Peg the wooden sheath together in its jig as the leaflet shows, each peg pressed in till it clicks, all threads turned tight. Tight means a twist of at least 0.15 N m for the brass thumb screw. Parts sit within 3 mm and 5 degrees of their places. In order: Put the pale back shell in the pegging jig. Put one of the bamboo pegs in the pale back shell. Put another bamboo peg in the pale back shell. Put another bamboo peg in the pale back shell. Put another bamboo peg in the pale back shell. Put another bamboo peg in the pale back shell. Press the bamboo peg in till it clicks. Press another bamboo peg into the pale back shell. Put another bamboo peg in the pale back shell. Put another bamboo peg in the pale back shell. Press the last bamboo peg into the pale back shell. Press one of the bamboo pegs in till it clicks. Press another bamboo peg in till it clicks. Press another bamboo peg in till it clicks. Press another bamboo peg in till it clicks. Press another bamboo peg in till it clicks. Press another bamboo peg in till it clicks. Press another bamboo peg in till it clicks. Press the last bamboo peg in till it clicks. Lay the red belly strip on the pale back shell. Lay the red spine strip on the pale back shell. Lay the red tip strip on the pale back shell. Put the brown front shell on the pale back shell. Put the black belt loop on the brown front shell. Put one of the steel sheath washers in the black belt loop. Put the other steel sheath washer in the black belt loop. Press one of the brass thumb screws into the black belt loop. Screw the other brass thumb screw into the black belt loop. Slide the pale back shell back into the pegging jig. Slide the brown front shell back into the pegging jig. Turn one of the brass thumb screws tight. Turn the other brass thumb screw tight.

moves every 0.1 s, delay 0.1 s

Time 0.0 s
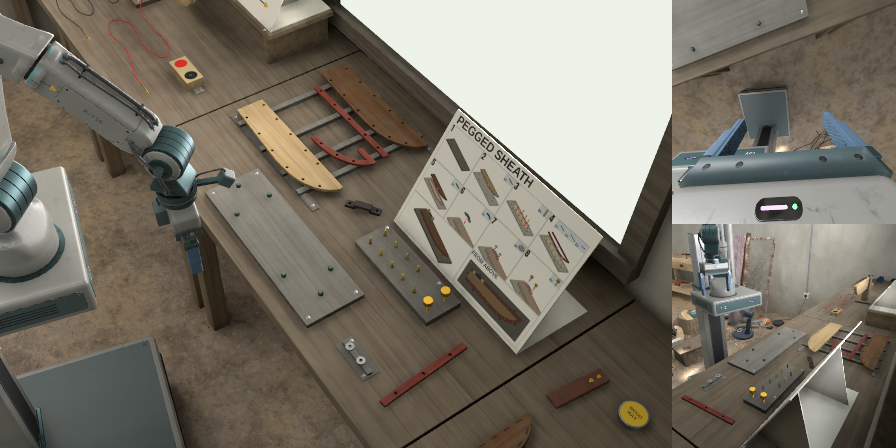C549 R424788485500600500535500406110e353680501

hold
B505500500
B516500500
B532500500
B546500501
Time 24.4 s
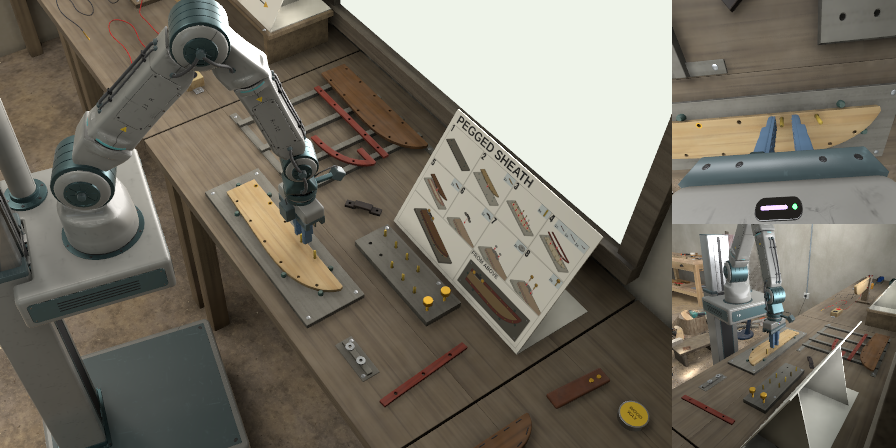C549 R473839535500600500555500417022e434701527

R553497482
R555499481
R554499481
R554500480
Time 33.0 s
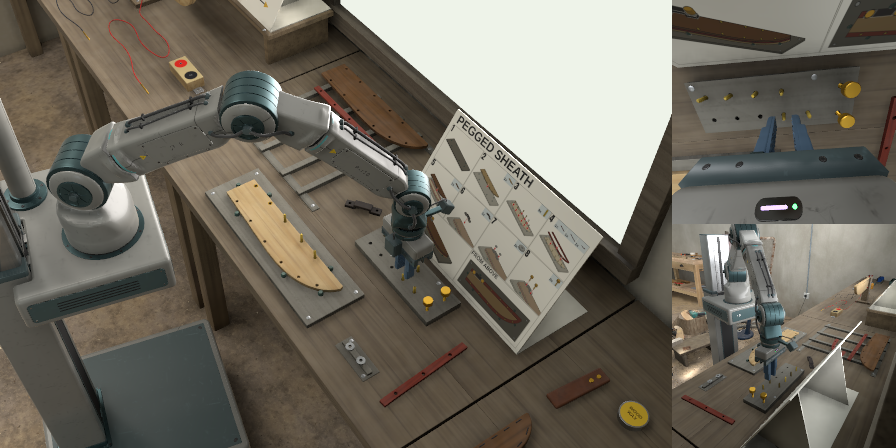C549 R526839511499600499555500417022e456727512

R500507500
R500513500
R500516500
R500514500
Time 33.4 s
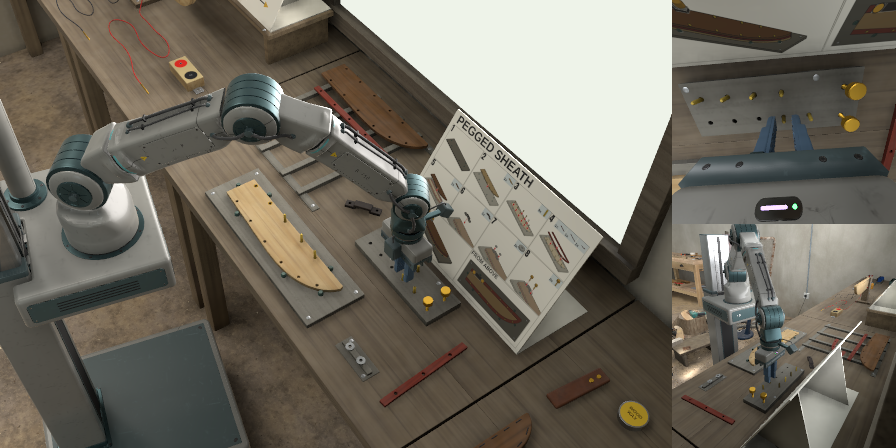C549 R526843511500600499555500417022e456729512

R500509500
hold
hold
R499500500500500500478
hold
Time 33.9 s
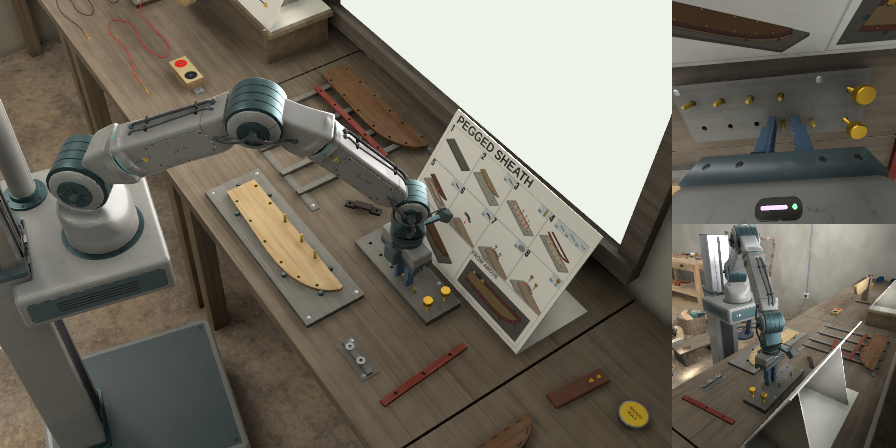C549 R526846511500600499555500417022e458731512

R500500500
hold
R500497500
R499486501
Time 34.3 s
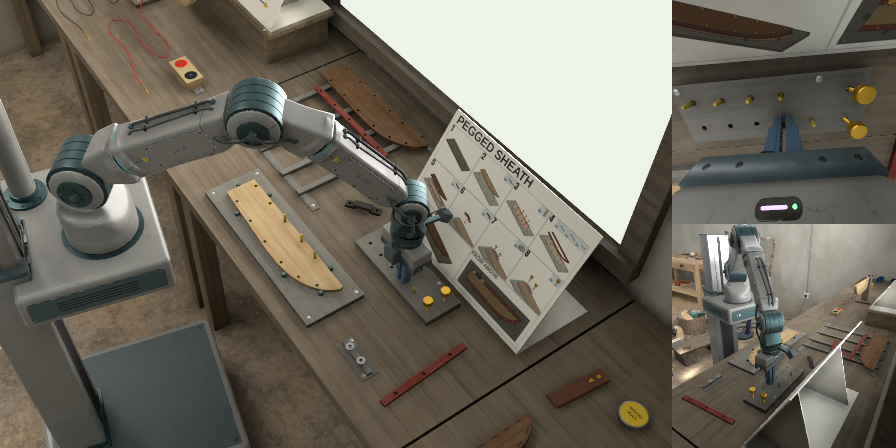C549 R526846511500600499555500417005e458731512

R496474502
R483472511
R467478520
R456488527
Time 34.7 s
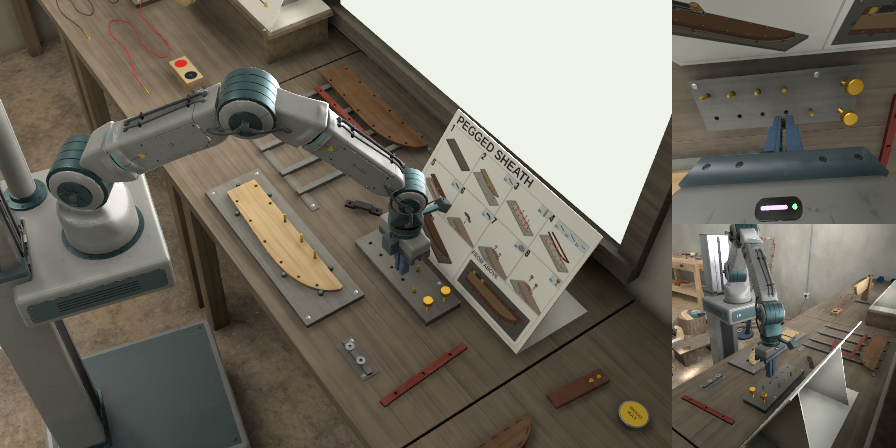C549 R523838512500600499555499416005e454724513

R452495529
R451500530
R450500531
R450500530
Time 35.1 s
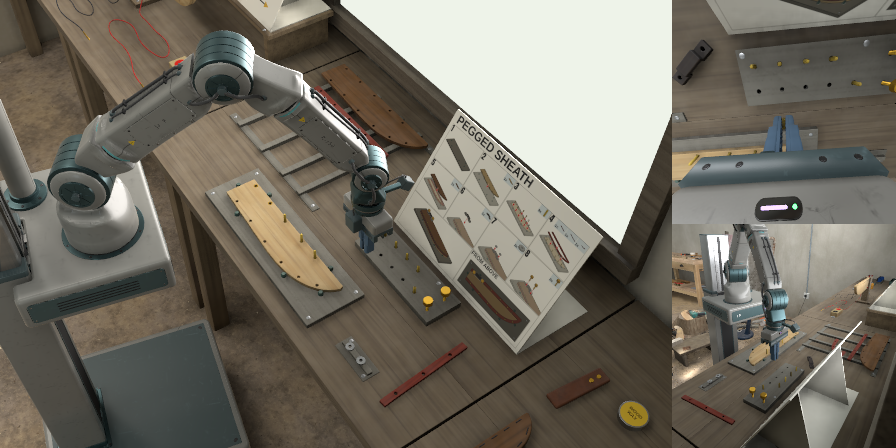C549 R504834524500600499555499416005e444711519

R451500530
R451500530
R450500530
R450500529
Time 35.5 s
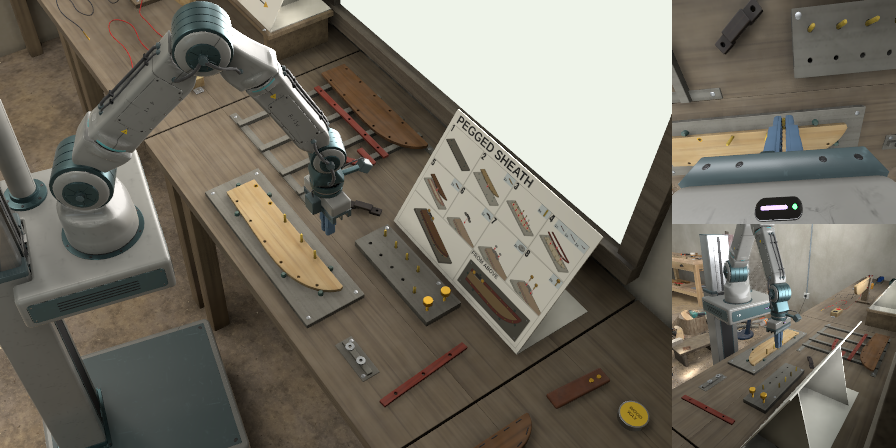C549 R483834536500600499555499417005e435702527

R451500529
R451500530
R451500531
R451500530
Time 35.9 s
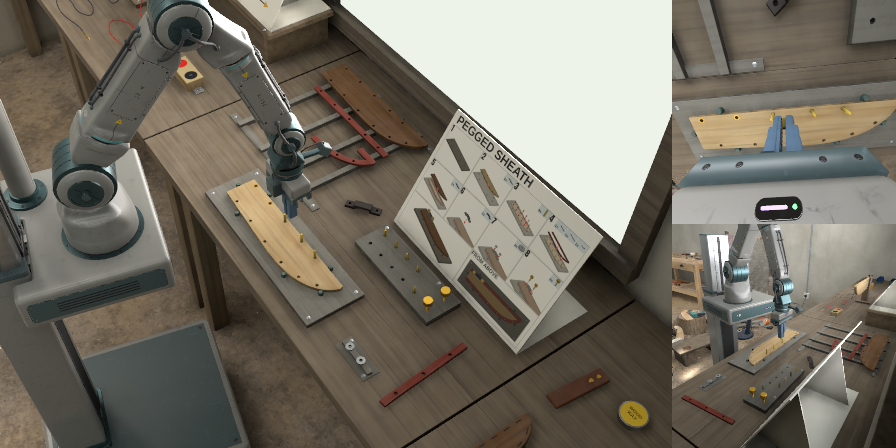C549 R463834548500600499555499416005e426696535

R451501530
R451502529
R454504527
R468510519
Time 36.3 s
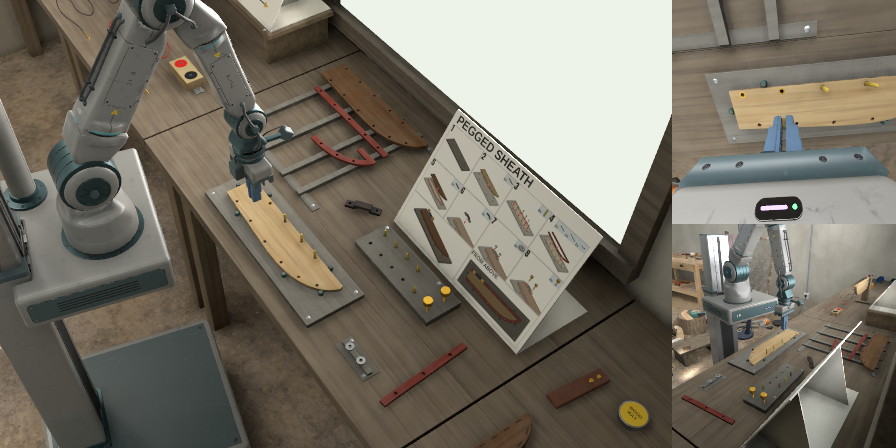C549 R442835561500600499555499416005e416693545

R484516510
R495513503501500500500
R499506501
hold
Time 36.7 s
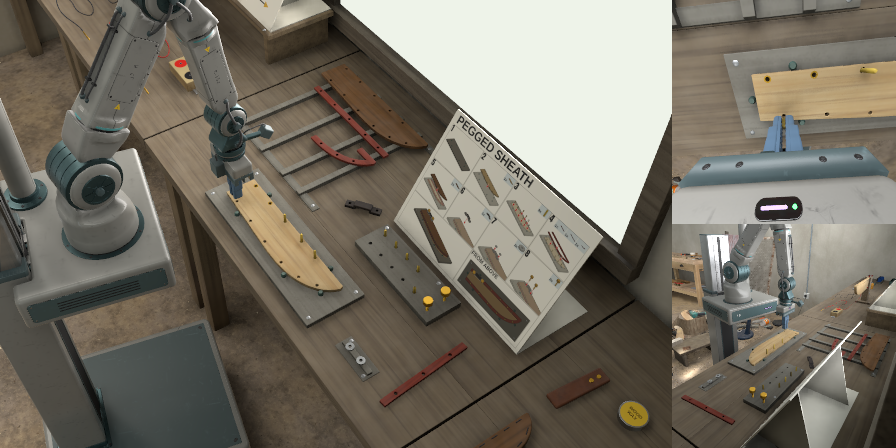C549 R433840566500600499555499417005e415695553

hold
R501502500
R500504499
R500505499
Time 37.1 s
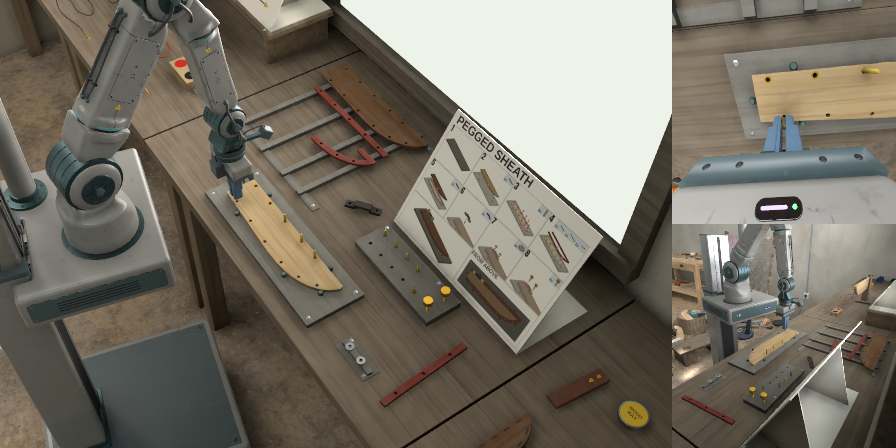C549 R433840566500600500555500417005e416696553

R500505499
R500505500
R500506500
R500508500
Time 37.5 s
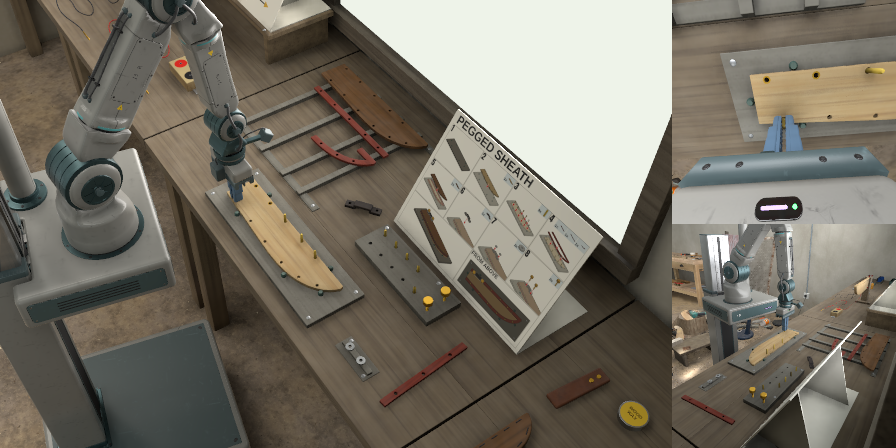C549 R433842566500600500555500417005e418697554

R500510500
hold
hold
R500504500
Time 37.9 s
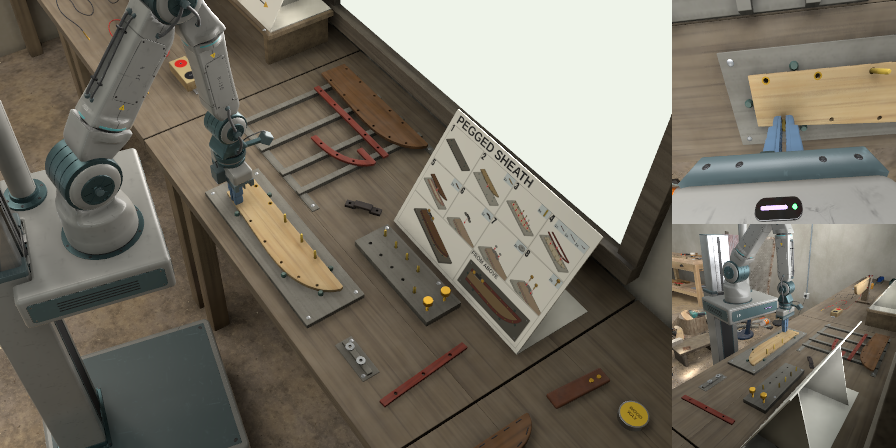C549 R433844566500600500555500417005e419699555

hold
hold
R500502500
R500500500500500501517
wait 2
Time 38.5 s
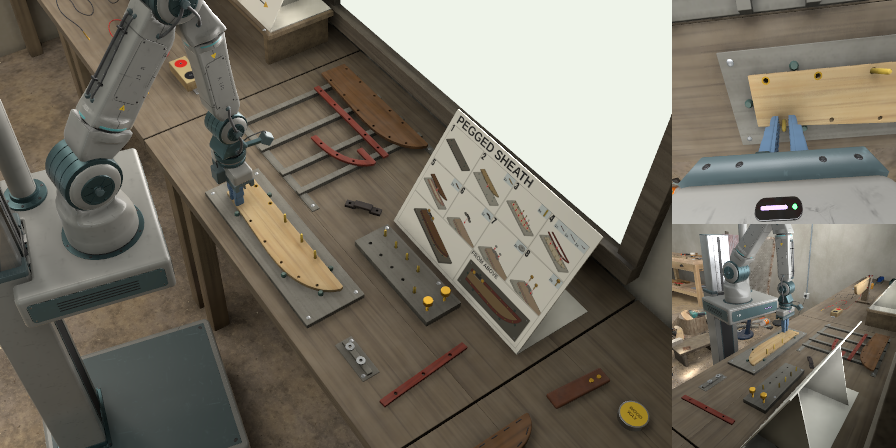C549 R433844566500600500555500417022e419699555

R500499500
R501497500
R502487499
R506478496
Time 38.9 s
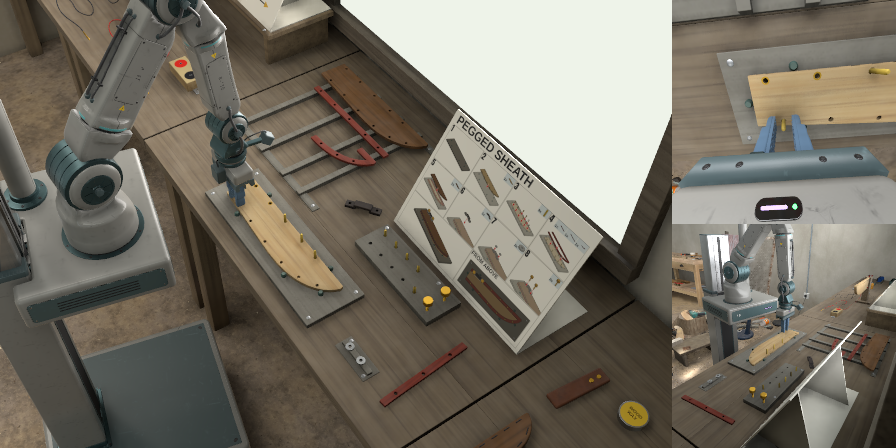C549 R433843566499600500555500417022e419699555

R520479486
R535487476
R545495471
R546499470
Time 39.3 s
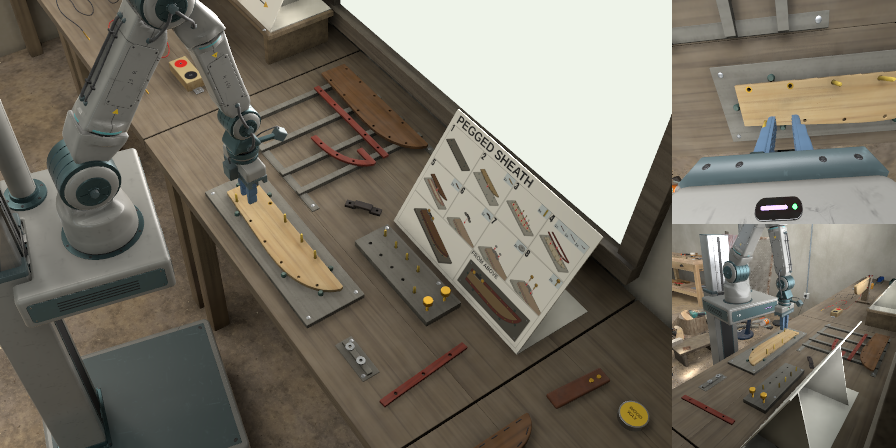C549 R444836559500600500555500417022e418694545

R546500470
R546500469
R546500469
R546500470
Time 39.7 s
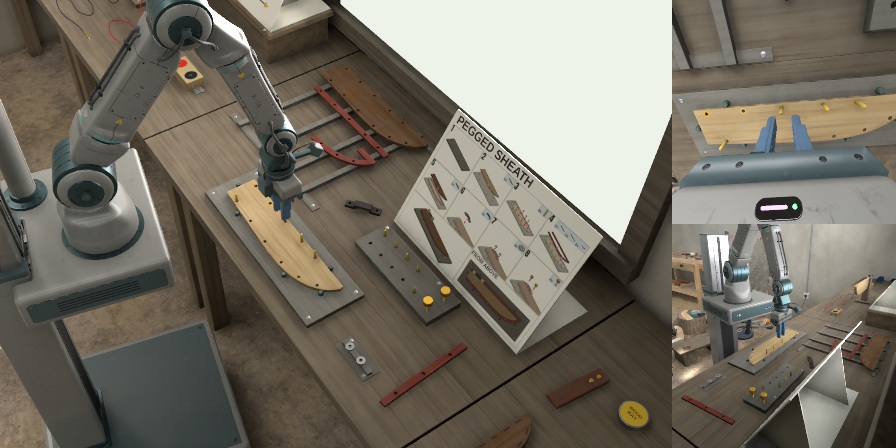C549 R463836547499600500555501417022e427697534

R546500470
R546500470
R546500470499500499500
R546500470
